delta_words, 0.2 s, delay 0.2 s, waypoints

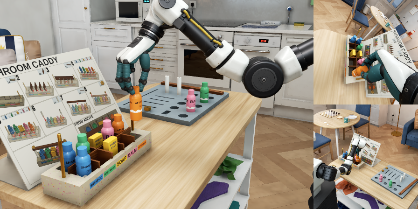R -60 237 843, 1 100 0, -84 1 -55, 14, tips 14 31 124, 24 61 126, 7 60 125, -10 43 56, -22 42 51. Base. Camera 429, 0 32 95, 100 1 0

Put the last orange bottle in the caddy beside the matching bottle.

R left 11 down 15 near 8 tipaway 0 close 13t502512497i498491497m500495498r500499500l500500501 B500500500
